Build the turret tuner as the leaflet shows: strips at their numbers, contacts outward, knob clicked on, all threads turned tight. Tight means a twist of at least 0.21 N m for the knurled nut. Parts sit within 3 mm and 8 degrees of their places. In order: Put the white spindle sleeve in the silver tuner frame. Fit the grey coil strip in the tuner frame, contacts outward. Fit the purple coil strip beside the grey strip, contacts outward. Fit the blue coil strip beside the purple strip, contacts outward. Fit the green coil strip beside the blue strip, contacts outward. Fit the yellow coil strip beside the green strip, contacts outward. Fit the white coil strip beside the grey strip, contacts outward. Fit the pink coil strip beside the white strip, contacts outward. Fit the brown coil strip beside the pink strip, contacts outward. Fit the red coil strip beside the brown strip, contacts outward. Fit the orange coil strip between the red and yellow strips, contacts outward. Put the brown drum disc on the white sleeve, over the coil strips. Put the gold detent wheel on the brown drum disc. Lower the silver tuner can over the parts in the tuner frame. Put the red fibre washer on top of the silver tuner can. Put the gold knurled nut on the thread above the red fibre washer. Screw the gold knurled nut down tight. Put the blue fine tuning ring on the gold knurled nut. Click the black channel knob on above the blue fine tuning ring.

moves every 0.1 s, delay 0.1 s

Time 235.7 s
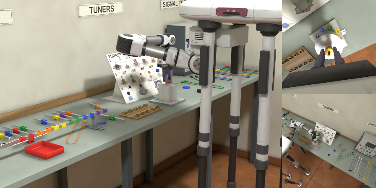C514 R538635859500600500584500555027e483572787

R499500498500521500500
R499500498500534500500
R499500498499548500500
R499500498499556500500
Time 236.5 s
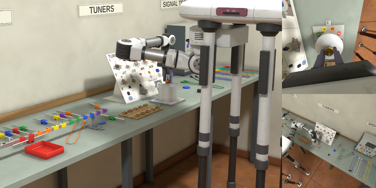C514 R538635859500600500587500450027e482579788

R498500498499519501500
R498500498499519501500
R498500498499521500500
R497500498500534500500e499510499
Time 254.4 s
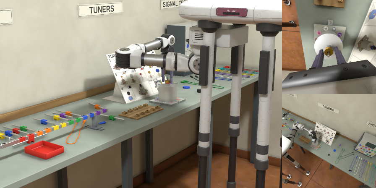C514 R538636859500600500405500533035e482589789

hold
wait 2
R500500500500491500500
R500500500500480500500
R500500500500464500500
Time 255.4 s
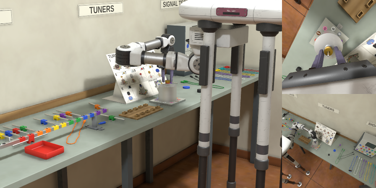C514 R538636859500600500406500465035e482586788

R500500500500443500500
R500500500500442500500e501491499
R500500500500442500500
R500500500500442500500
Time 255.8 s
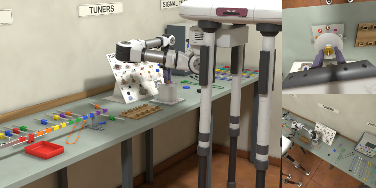C514 R538636859500600500463500407035e482581788

R500500500500442500500
R500500500500443500500
R500500500500443500500e501490498
R500499500500442500500
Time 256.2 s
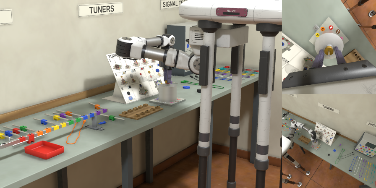C514 R538636859500600500545500410035e483576787

R500500500500442500500
R500500500500443500500
R500500500500443500500
R500500500501442500500
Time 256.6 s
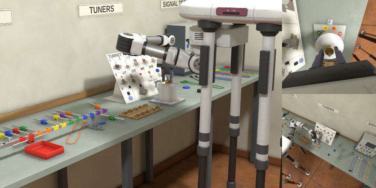C514 R538636859500600499596500473035e484570787

R500500500500442500500e504486498
R500500500500443500500
R501500500500443500500e501496500
R500500500500442500500e499503500
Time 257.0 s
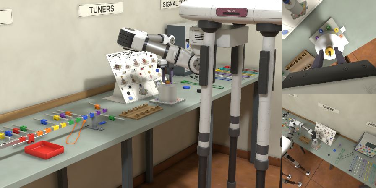C514 R537636859500600500584500554035e486564786

R500500500500442500500
R500500500500443500500e500504502
R500499500500446500465e498506500
R500500500500463500500
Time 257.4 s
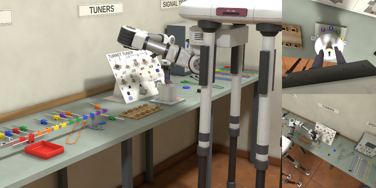C514 R538636858500600500517500599035e486564786

R500500500500482500500
R501500500500494500500
hold
hold
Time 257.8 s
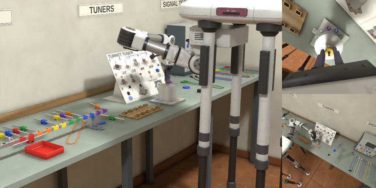C514 R538636859500600500481500598026e486564786

hold
hold
R500500500500509500500
R500500500500519500500
R500500500500534500500
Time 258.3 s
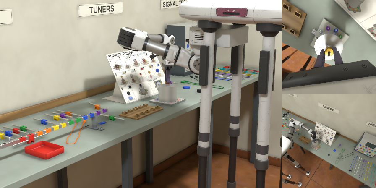C514 R538636859500600500489500599026e486564786

R500500500500545500500
R500500499500551500500e496517502
R500500499500552500500
R500500499500553500500
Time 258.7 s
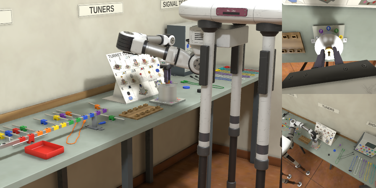C514 R538636859500600500552500586026e484569787

R500500499500553500500
R500500499500552500500
R499500498500552500500
R499500498500552500500
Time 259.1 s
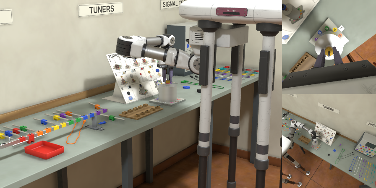C514 R538636859500600500596500526025e483575787

R499500498500553500500
R499500498500553500500
R498500498500552501500e499514502
R498500498500552501500
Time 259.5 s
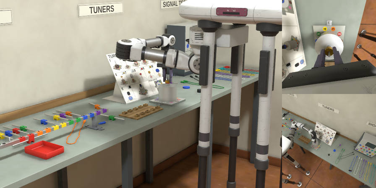C514 R538636859500600500588500452025e482579788

R498500498500552501500
R498500499500552501500
R497500499500552501500
R497500499500552501500
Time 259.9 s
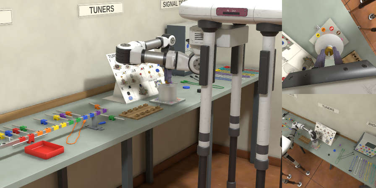C514 R538636859501600500530500405025e482584789

R497500499500551501500
R497500499500543501500
R497500499500533501500
R497500500500524501500
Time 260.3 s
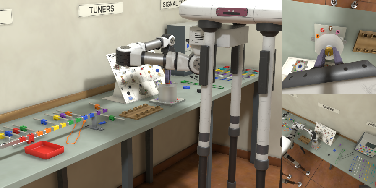C514 R538636859500600500464500407025e482587789

R497500500500517501500
R497500500500514501500
R497500500500514501500
R497500500500514500500
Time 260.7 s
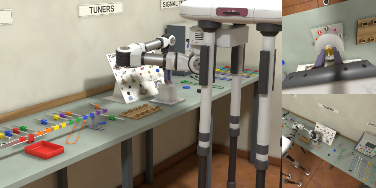C514 R538636859500600500441500419025e482588789

R497500500500514500500
R497500500501514501500
R497500500501514501500
R497500500500513501500
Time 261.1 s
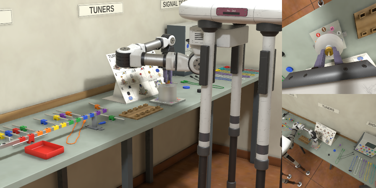C514 R538636858500600500425500434025e482589789

R497500500500513501500
R497500500500514500500
R498500500500514500500e500504500
R498500500500513501500
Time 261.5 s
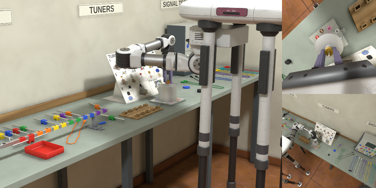C514 R538636858500600499413500451025e482590789

R498500500501514501500
R498500500501514501500e499493496
R498500500500513500500e500484496
R500500500500497500500e500504501
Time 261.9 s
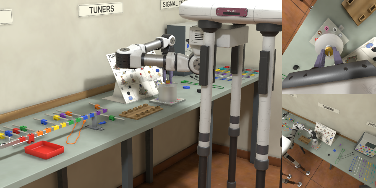C514 R538636858500600500405500469025e482590789

hold
hold
hold
hold
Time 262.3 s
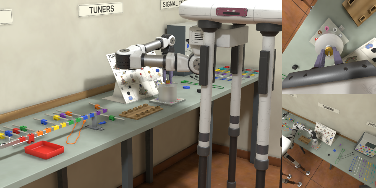C514 R538636858500600500406500465025e482591790

R500500500500501500500
R500500500500503500500
R500500500500504500500
hold
hold
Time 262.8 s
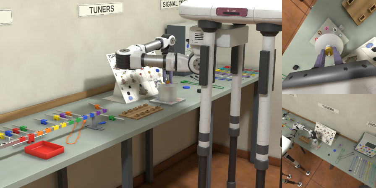C514 R538636858500600500406500467025e482591790

R500500500500502500500
R500500500500503500500
R500500500500503500500
hold
